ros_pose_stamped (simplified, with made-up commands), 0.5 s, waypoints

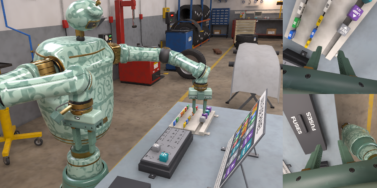R 355 -383 222, -1 0 -100, -100 -7 1, 40. L 533 303 105, -1 0 -100, 94 34 -1, 40. Base. Camera 819 -911 618, -43 84 -32, 90 45 -3
right_pose: {position: {x: 0.3549, y: -0.3829, z: 0.2217}, orientation: {x: 0.730, y: -0.684, z: -0.004, w: 0.001}}
right_gripper: {position: 0.0396}
left_pose: {position: {x: 0.5325, y: 0.3027, z: 0.1047}, orientation: {x: -0.575, y: -0.818, z: 0.002, w: 0.003}}
left_gripper: {position: 0.0400}
base: {forward: 0.0000, left: 0.0000, turn_left: 0.000}

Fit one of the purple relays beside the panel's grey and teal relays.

right_pose: {position: {x: 0.3550, y: -0.3831, z: 0.2217}, orientation: {x: 0.730, y: -0.684, z: -0.004, w: 0.002}}
left_pose: {position: {x: 0.5397, y: 0.4064, z: 0.0816}, orientation: {x: -0.700, y: -0.714, z: 0.000, w: 0.004}}
base: {forward: -0.0001, left: 0.0000, turn_left: 0.000}
